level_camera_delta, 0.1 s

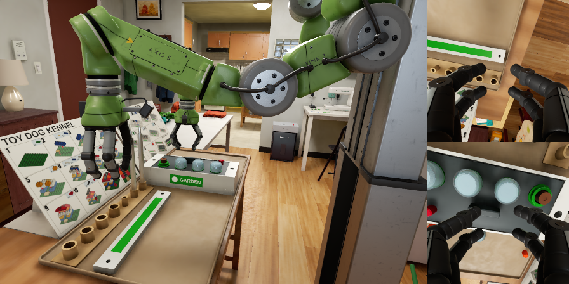R -97 300 934, -1 100 0, -100 -1 -1, 44, tips 18 -30 146, 18 30 146, -18 30 146, -18 -30 146. L -202 204 470, 0 100 0, -3 0 -100, 32, tips 19 24 147, 18 -24 147, -18 -24 147, -18 24 147. Base. Camera 453, 1 29 96, 100 -3 0

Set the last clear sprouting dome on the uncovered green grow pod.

R524514543501497499501t500501500i500500500m500500500r500500500 L500500501500500500499t500500500i500499500m500500500r500499500 B500500500
